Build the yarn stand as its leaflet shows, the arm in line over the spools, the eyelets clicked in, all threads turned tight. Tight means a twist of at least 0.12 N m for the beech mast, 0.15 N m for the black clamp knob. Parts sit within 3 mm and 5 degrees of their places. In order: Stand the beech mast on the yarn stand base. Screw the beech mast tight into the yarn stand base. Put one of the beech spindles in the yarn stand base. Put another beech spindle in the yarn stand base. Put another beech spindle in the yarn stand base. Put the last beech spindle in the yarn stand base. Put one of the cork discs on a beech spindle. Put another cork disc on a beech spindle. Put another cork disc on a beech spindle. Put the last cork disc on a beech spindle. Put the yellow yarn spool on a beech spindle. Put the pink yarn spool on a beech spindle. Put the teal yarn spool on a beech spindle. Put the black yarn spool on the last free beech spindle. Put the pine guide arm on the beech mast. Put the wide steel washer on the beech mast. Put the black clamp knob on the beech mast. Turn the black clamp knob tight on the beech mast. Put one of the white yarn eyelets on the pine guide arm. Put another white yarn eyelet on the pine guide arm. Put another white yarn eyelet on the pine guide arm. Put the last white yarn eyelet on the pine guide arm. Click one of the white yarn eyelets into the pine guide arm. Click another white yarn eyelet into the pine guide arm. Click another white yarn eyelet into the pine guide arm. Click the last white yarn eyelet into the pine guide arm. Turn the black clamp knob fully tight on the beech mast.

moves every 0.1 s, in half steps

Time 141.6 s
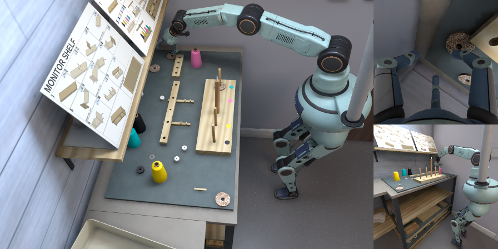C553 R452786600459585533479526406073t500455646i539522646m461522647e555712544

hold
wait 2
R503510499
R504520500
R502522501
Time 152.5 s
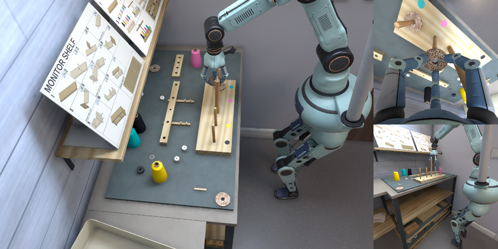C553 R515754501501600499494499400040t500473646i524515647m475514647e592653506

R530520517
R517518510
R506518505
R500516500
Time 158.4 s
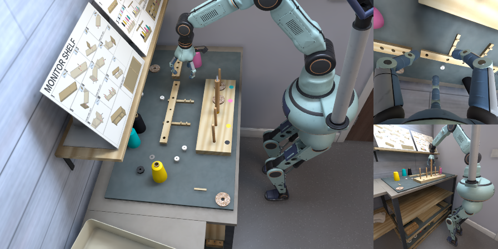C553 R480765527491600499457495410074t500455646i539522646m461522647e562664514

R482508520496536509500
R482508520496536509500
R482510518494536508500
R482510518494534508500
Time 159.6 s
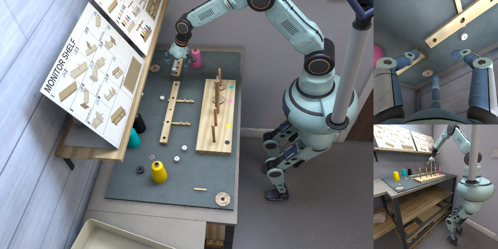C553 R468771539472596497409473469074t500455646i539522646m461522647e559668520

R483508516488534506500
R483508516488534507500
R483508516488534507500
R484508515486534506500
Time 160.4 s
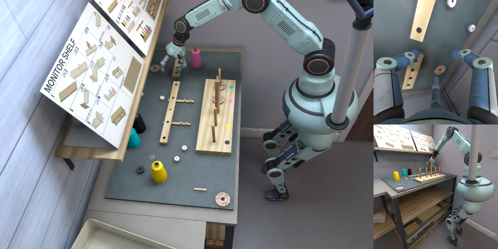C553 R461775546462593496410465526074t500455646i539522646m461522647e555673525

R483508516484532506500
R483506516484532506500
R483508516484532506500
R481508515484532506500
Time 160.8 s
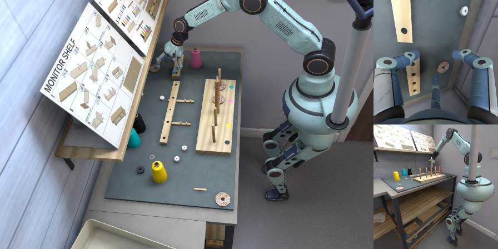C553 R456777550457590495423466554074t500455646i539522646m461522647e553676527

R481508517483532507500
R481508517481532507500
R481508517482532505500
R481506517482532505500
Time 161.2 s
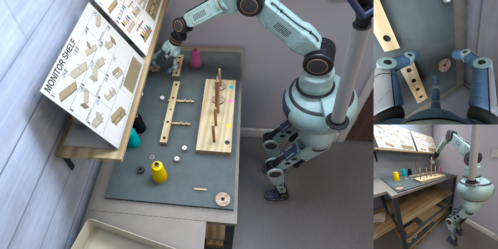C553 R452778554452588494441473576074t500455646i539522646m461522647e551679529

R481506517482530505500
R481508517482530505500
R481508517480530506500
R481508517480532506500
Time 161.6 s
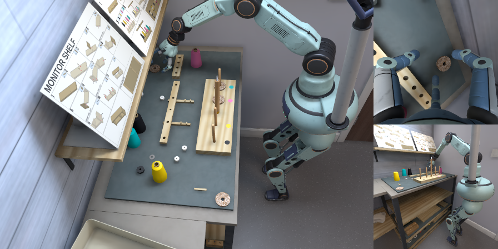C553 R447780558448585493462484591074t500455646i539522646m461522647e549683532

R480506519480530506500
R478506518480530506500
R478506518480530506500
R476506517480530506500
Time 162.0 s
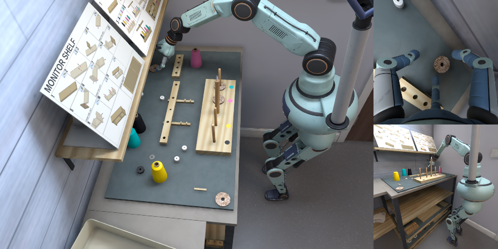C553 R442781562443582493485498599074t500455646i539522646m461522647e547687535

R475506519478530505500
R475506519478528505500
R474506521477528507500
R474506521477528507500
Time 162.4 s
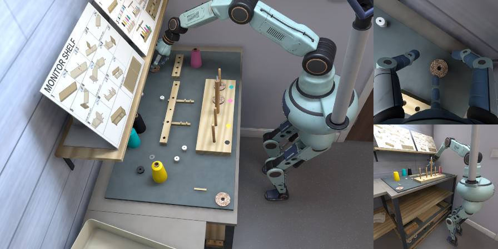C553 R436783566439579492507515599074t500455646i539522646m461522647e545693538

R474506521477528507500
R475506519480526506500
R479506516484520506500
R486506511488514503500
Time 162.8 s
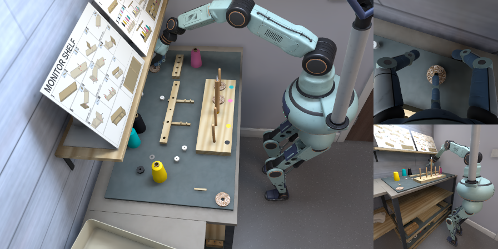C553 R431784570435575492523529593074t500455646i539522646m461522647e543700540

R493504505
R497502501499502502500
hold
hold
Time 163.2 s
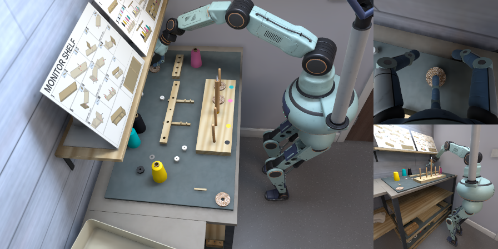C553 R430785571433574492527534590074t500455646i539522646m461522647e543701541

R498508499
R497518501
R497520501
R500516500
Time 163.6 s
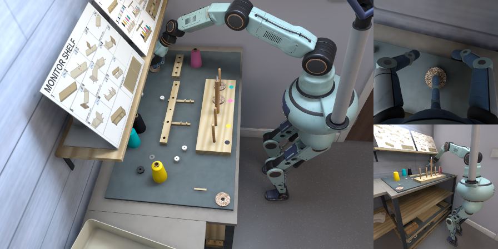C553 R430788571433574492527534590074t500455646i539522646m461522647e542703541

R500512500
R500510500
R500510500
hold
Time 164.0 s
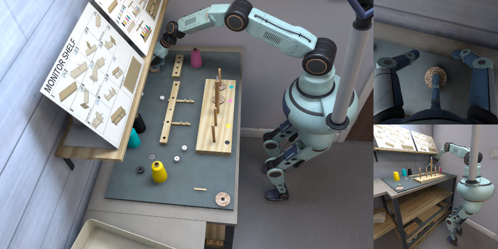C553 R430789571433574493527533590071t500455646i539522646m464520646e542704541

Rm495503501
hold
R499504502m493504501
R506504514501500498500
R517506530500500496500m492505501
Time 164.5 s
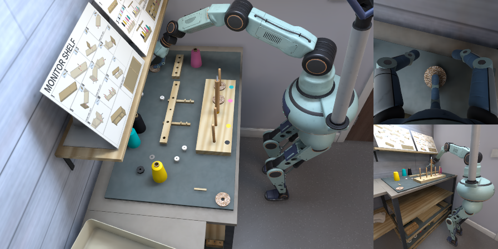C553 R430789572434575493527533590071t500455646i539522646m464519646e542704541

R527506542501500494500m492507501
R533506547502500492500m491508501
R533506547500500491500
R531506546500500491500m490509501
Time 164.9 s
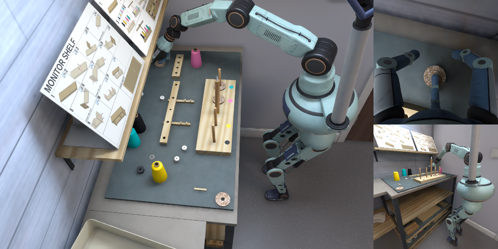C553 R438790582439579493529531590072t500455646i539522646m463519646e544704546

R529508541502500492500m491510501
R527508535501500494500
R526508534501500494500m490511501
R526508534501500494500
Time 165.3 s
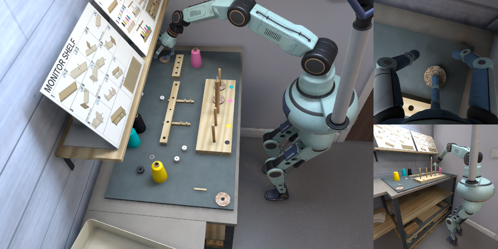C553 R442790589442581493531529591072t500455646i539522646m463520646e546705550

R525508536501500494500m490511501
R523508535501498494500m490511501
R523510535503498495500m490511501
R526510534502500496500
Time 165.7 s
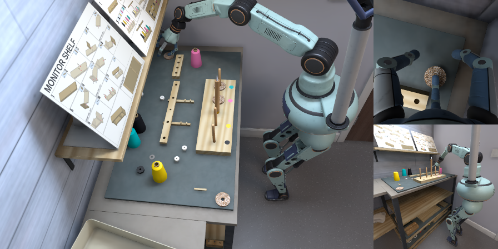C553 R448790597446584494532527591073t500455646i539522646m462521647e547706553

R529510532m490511501
R534508527501500498500
R536508522
R540508515m488510500
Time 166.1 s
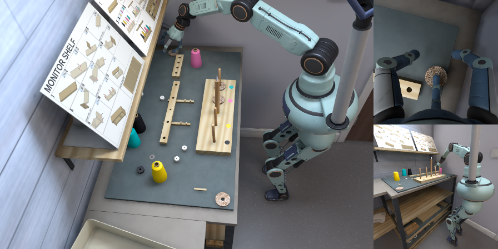C553 R455790601447585494533526591073t500455646i539522646m463523647e550703555

R542508505
R542508500
R543508498m486508500
R542510496m486507500
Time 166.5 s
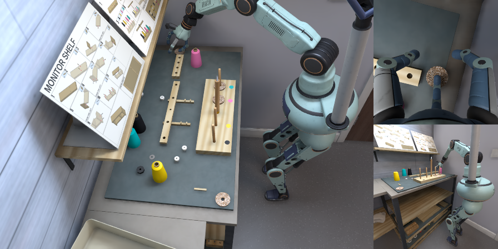C553 R463790601447585495532526591073t500455646i539522646m464526647e554696555

R541510493m485506500
R542510491
R543508489m484506500
R542508487m483505500
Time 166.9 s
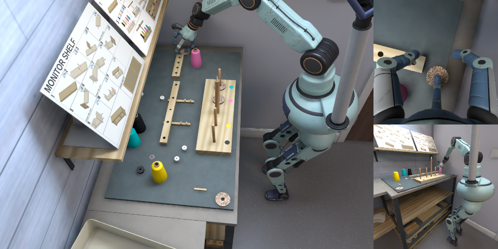C553 R472790600447585495532526591073t500455646i539522646m464526647e557689554

R538508481
R535510477m483504500
R531510477m482503500
R525510476
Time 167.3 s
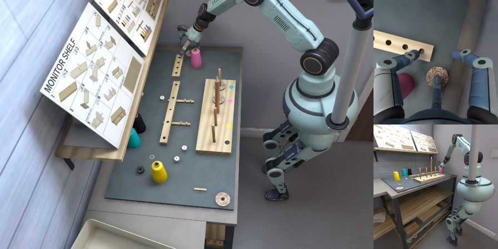C553 R479790595447585495532525591074t500455646i539522646m463526646e560683552

R515510483m482502500
Rm482501500
hold
hold
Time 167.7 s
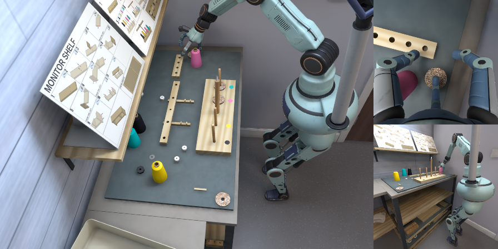C553 R480790594448585495532525591075t500455646i539522646m460523646e561681551

R501500498t500501500i499499500m493501500
R501492498497500501500t500505500i494497500m504497500
R504492500497502496500t500507499i491495499m511495499
R510496503498502490500t500507499i491495499m514494499
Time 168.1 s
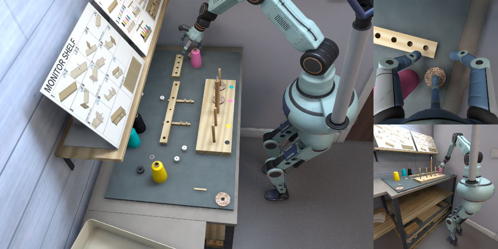C553 R481789594450586494534525591064t500460646i533519646m463520646e562680550

R515500501498504481500t500497500i503502500m501501500
R517500502499506475500t500495501i506504501
R516500503500508469500m495503501
R514502502500510467500
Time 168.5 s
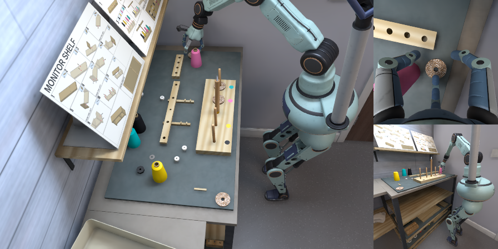C553 R485789594468595495542519589071t500457647i537522646m462522647e560681550

R513500504502510468500
R512498503501510470500
R511500501501510470500
R511502501503510470500
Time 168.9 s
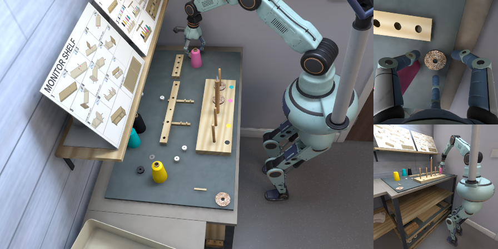C553 R488789595488599498551508586071t500456647i538522647m462522647e556686549

R508502502504508478500
R504500500502506486500
hold
R502502501
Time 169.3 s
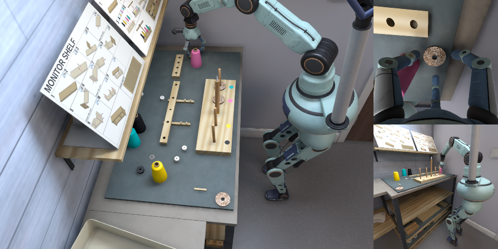C553 R489789595500600500555500583071t500456647i538522647m462522647e553689548

R500500500500500500500
R500500500
R500502500
R502510496
R502520492
R501524494
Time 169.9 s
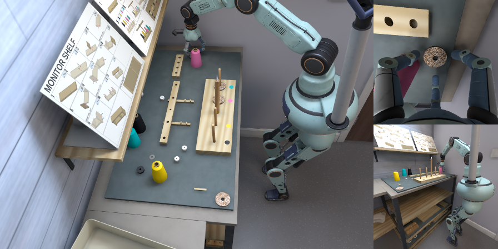C553 R490791594500600500555500583071t500456647i538522647m462522647e553690548

R499522497
R500518500
R500516500
hold
